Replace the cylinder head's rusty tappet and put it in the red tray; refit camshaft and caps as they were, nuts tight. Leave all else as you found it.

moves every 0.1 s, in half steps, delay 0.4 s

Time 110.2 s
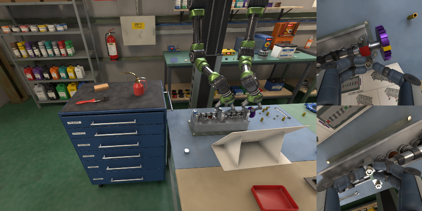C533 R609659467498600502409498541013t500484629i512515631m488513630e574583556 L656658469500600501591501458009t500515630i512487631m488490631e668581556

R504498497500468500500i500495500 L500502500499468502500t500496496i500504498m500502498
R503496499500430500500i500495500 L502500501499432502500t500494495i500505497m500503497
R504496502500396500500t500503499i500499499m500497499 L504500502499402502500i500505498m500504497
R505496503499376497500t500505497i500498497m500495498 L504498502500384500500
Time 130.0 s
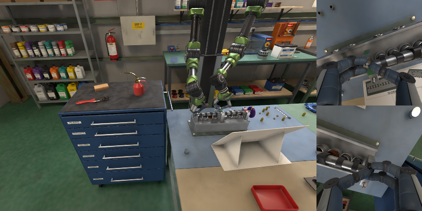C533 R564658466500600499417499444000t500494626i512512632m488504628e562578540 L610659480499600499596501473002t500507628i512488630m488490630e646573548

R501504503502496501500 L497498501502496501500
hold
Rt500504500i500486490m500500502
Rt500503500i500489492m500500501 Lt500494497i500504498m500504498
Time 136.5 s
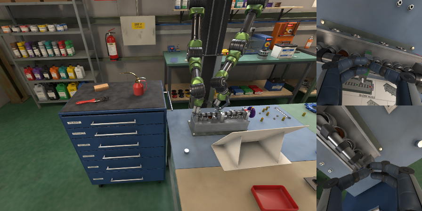C533 R563658466500600500453500412000t500493627i512510632m488509631e563573531 L610659480500600499597500526002t500508628i512489629m488491630e640563536

hold
hold
hold
hold
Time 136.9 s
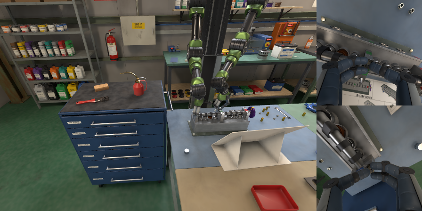C533 R563659466500600500455501411000t500492627i512510632m488509631e563573531 L610659480500600500596500528002t500508629i512489630m488491630e639562535

L500500500501504503500t500496498i500503499m500503498
L500500500501508503500t500501500i500501500m500501500
L500498500t500502500i500499500m500498500
Rt500504500i500488491m500491494 L502496501500512500500t500503500i500497500m500497500
L501494498500550500500t500503500i500495500m500495500
L501492498502596501500t500508500i500492500m500491500
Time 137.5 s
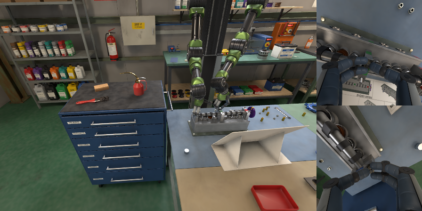C533 R563659466500600501455501411000t500492628i512510632m488509631e563573531 L610659480501600500596500528002t500509629i512489630m488491630e639562536

L500492500502630501500t500508500i500491500m500493500
L500494500500642500500i500495500
L498496499497646501500i500500501
L498498499497646501500
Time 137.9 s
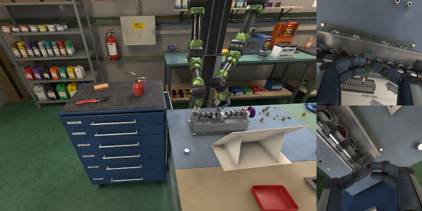C533 R563659466500600501455501411001t500492629i512510632m488509631e563573531 L610659479500600500599500511009t500512629i512485630m488488630e640564538

L497500501497648501500
L497500501497646501500t500498500i500504500m500502500
R501502503 L497504501497636501500t500499500i500501499m500501500
L496506503499624502500t500496498i500503498m500504499
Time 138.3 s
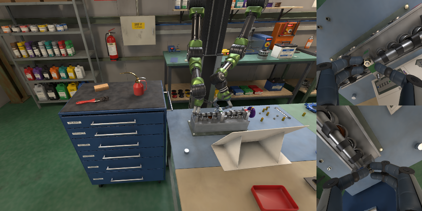C533 R563659466500600501455501411001t500491629i512510632m488509631e563573531 L609658479500600501575501434022t500519629i512480630m488482630e649575551

L497506501498598504500t500499500i500501500m500501500
L499502502498560504500t500496498i500504499m500503499
Lt500500501i500500501m500501500
Lt500497499i500503499m500503499
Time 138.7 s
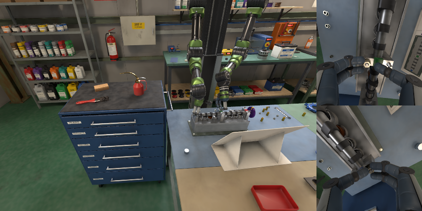C533 R563659466500600501455501411002t500490630i512510631m488509631e563573531 L608658479501600501500501400019t500518629i512482630m488483630e659581562

Lt500501502i500499501m500499501
L501500503499500502500
hold
hold
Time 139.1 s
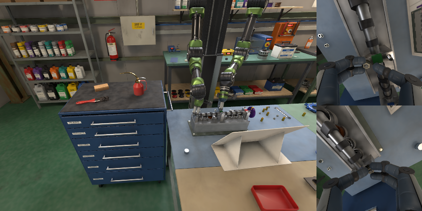C533 R563659466500600501455501411002t500490631i512509631m488509630e563573531 L608659479501600500465500406014t500516628i512485630m488485630e663583564

L501498503t500501500
hold
Rt500507496m500493496
L502496505
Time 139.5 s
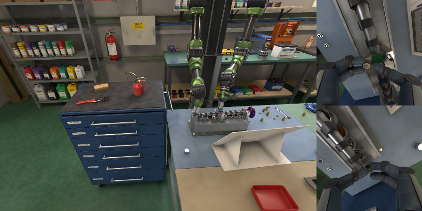C533 R563659466500600501455501411002t500490631i512510631m488509630e563573531 L608659479500600500465500406016t500517630i512484631m488484631e663583564

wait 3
R502500505499506502500t500506497i500491494m500494497 L503500504500498500500t500497500i500503500m500503500
R502498505499516502500t500502499i500496498m500498499 L501500503500496500500t500495500i500505500m500505500
R503498504497552501500t500499500i500501500m500501500 Lt500495500m500505500
R504496502498592499500t500498500i500502500m500502500 L502498501500494500500t500495500i500505500m500505500
R502496501498622499500t500496500i500504500m500503500 L501496498500494500500t500495500i500506500m500505500
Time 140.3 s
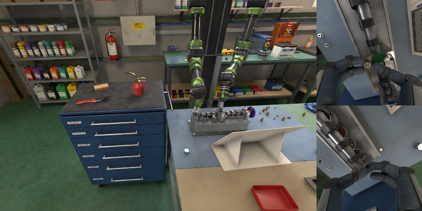C533 R563659466500600501455501411002t500490631i512510631m488509630e563573531 L608659479500600500465500406016t500517629i512484631m488484631e663583565

R500496500498630499500t500495500i500505500m500503500 L500496496500488500500t500495500m500505500
R500496500500626500500t500494499i500507499m500506499 L502496496500458500500t500500499i500507499m500506500
R501498498498618499500t500496499m500504500 L504498497500424500500t500501499m500507499
R502496496498616499500t500498499i500502500 L504498497500392500500t500497498i500504497m500503497
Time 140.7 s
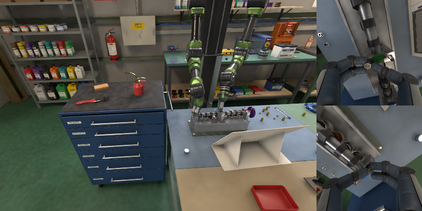C533 R563659466500600500435500424005t500489631i512510631m488511631e562575534 L608659479500600500467500405007t500512629i512487631m488489631e663583565

R500498496498622499500i500499500 L506498497498372499500t500492496i500505496m500505496
R500500496498628499500t500505499i500496500m500495500 L506498497498360499500t500488494i500508494m500507494
R502502496498632499500t500505500i500495500 L508496502498354499500t500489493i500509494m500509494
R503502499496608498500t500505500i500495500m500495500 L507496504499352497500
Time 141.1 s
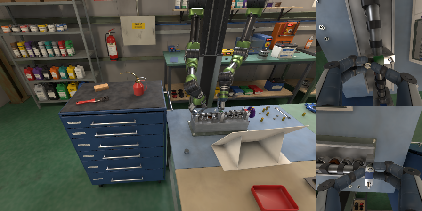C533 R563658466499600501401499487016t500483630i512517630m488516630e562580545 L609659479500600501488501401005t500512630i512489633m488490633e661582563

R502500501t500499500i500495500m500495500 L508496506499352497500
R502498501496522500500t500499500i500495500m500495500 L506496506499354497500t500490494
R502498501497498501500i500495500m500501500 L505498507501354498500
R503496499499470502500i500495500m500501500 L505498507502382496500t500495497i500505497m500505497
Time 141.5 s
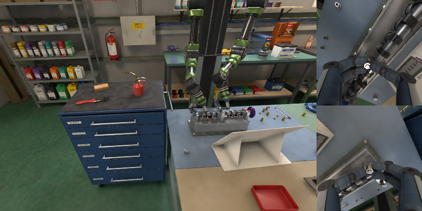C533 R563659465500600502418499557011t500486629i512515630m488513630e564584557 L609659479499600501561501421004t500509629i512489632m488489632e653578556

R504496500499430502500t500502499i500499499m500498499 Lt500500499i500500501m500500501
R506496501499396502500t500505497i500497498m500494498 L505496503502502496500t500502500i500498500m500498500
R506496506500376500500t500509495i500495496m500492496 L503494499500570500500t500503500i500497500m500497500
R506496506500370500500t500509494i500493495m500492496 L501494498500616500500t500504500i500496500m500496500
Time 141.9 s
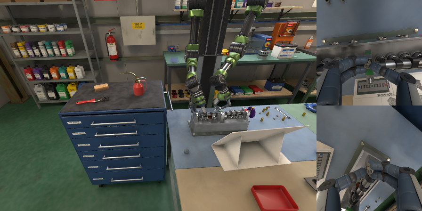C533 R563659465501600500437500577007t500485630i512510630m488510631e565585562 L609659480499600499599501485003t500509629i512489632m488489632e643568543

R503496506501368498500t500507496i500492496 L501494498500638500500t500506500i500495500m500495500
R503496506501368498500i500491495 L500496500498644499500i500497499m500497499
R502496508503368499500t500505498 L501498498498646499500
R502496508502368501500 L498500499497646501500t500501500i500500499m500500499
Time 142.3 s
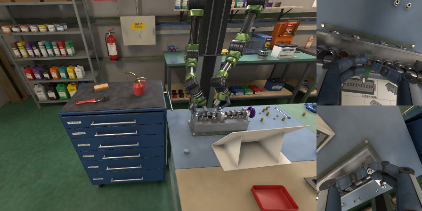C533 R563659465499600500411499545004t500487629i512509631m488509630e563583555 L610659480500600500598500518006t500511629i512488632m488488632e641566539

R501498507502368501500 L498500499497648501500
R502498505503392499500t500503499i500495498m500497499 L498500499497642501500t500495500i500506499m500505500
Rt500500499i500499500m500500501 L498500499496630503500
R502498505503482499500t500498500i500501500m500502500 L498500499496614503500t500495500m500505500
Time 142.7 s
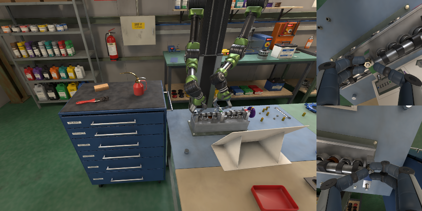C533 R563659465500600499408499460001t500490627i512509631m488507630e562578541 L609658479500600501575501434017t500517629i512483631m488484631e650576553

R503498504502538501500t500497500i500503500m500503500 L498500499496576503500t500495500i500500499m500505500
R504496502500584500500t500496500i500504499m500504499 L499500502t500495500i500499500m500505500
R503494499500618500500m500504499 L501500503499506502500t500495500m500500499
R502494501500628500500t500499500i500503500 L502498501501490503500t500497500m500501499
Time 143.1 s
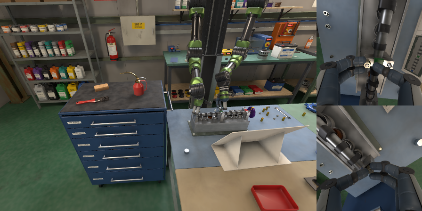C533 R563659466500600499451500413001t500490627i512510631m488507630e563574532 L609659479501600501500501400011t500514629i512487631m488487631e660582562

R502496501500624500500i500502500 L503498499502458501500t500497497i500503498m500503498
R502498501500616500500t500499501i500502500m500504500 L504498500500424500500t500495495i500506497m500507497
R503498499498612499500m500503501 L506498501500394500500
R501498498498618499500t500498502m500503501 L508498502498374499500t500495496
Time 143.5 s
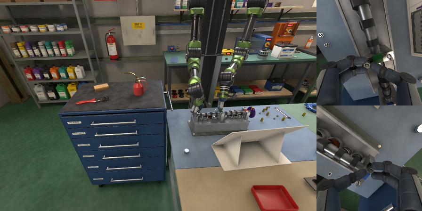C533 R563659466500600500429500430008t500487627i512513631m488511630e562576536 L608659479501600500467500406004t500510630i512487631m488490631e663583564

R501500498498626499500t500503502i500495500m500496501 L508496502498362499500m500504498
R500502500498630499500 L509496505498356499500t500494496m500505497
R500502500497610501500t500504501i500495500m500495500 L508496506498354499500t500493496i500506497
R501502503497566501500t500501500i500495500m500495500 L507496508501354498500m500506497
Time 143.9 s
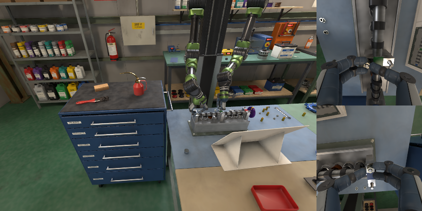C533 R563658465500600501400499503013t500485628i512516631m488514630e562581548 L609659479500600501503501400002t500508628i512488630m488491630e660582562

R502500501497524501500i500495500m500500499 L505498507501356498500t500492496i500507497
R502500501497500501500t500499500i500495500 L501500507501356498500
R502498501499474502500t500502499i500499499m500499499 L501500507501378498500
R505496503499434502500t500506497i500497498m500495499 L500500504501422498500
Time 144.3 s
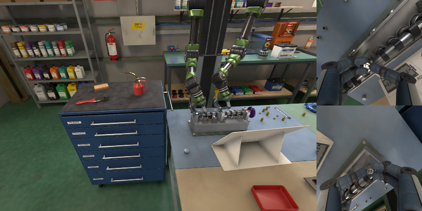C533 R563659465501600501429500570007t500487630i512512631m488512631e565584560 L609659479499600500576501435002t500508628i512488630m488491630e650576553

R505496503500396500500t500508496i500496497m500493498
R506496506500376500500t500507496 L501500503
R505496507500370500500t500507496i500494496m500494497
R504496509500370500500t500507495i500493495
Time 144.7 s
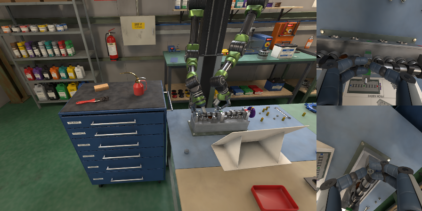C533 R563659465500600500434500575005t500487630i512508631m488511630e565585562 L610659480500600500599500514001t500508629i512489630m488492630e641565539

R504496509503370499500t500508495m500493496
R502498508503370499500
R500498509502370501500i500492495m500492496
R499500506500370500500
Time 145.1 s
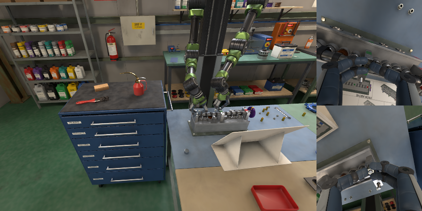C533 R563659465499600499402499519002t500489629i512509631m488509631e563582551 L610659480501600500596499529001t500509629i512489630m488492630e639562535

R499500506502388501500
R500500504503430499500
hold
hold
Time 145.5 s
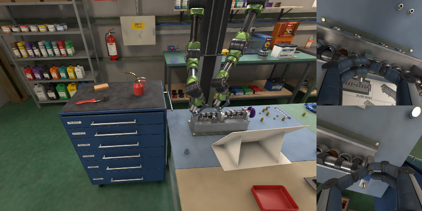C533 R564659465500600499417499444002t500490629i512509631m488509630e562577538 L610659480501600500596499529001t500509629i512489630m488492630e639562535

hold
hold
R501498503500500500500
hold
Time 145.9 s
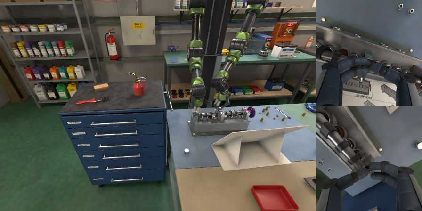C533 R563659466500600500454500411002t500490629i512508630m488509630e563573531 L610659480501600500596499529001t500508629i512488630m488492630e639562535

hold
hold
R501500503500506500500t500505498i500495498m500494497 L503498504499504502500t500494496i500504498m500503498
R501500503497510501500t500501499i500499499m500498499 L503498504499516502500t500499500i500501500m500501500
Rt500499500i500501500m500501500 L503496504499556502500t500501500i500499500m500499500
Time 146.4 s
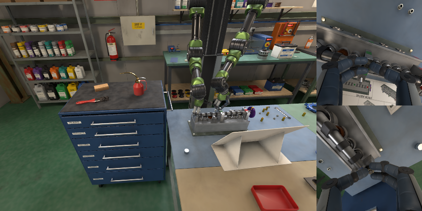C533 R563659466500600500455500411002t500490629i512508631m488509630e563573531 L610659480501600500596499529001t500508629i512488630m488492630e639562535

R502498505497514501500t500498500i500503500m500503500 L499494502499600502500t500503500i500498500m500498500
R503494504500546500500t500496499i500504500m500504500 L500494500500632500500t500504500i500496500m500496500
R502492501500588500500t500494500i500508500m500506500 L500496500498644499500t500506500i500495500m500494500
R500492500500620500500t500493500i500510500m500508500 L500496500498648499500t500506500m500493500
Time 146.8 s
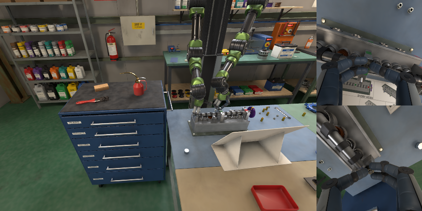C533 R563659466500600501454501411002t500490629i512508631m488509630e563573531 L610659480500600500596500526002t500508629i512488630m488491630e640563536

R500494500498632499500t500495501i500509500m500506500 L499498497497648501500i500499500m500494500
R503494499498634499500i500504500m500503500 L497498496497648501500t500502500i500501500m500498500
R504496497498632499500 L497500496496646503500t500496500i500504500m500504500
R505496496498624499500i500499500 L499500497496638503500i500504500
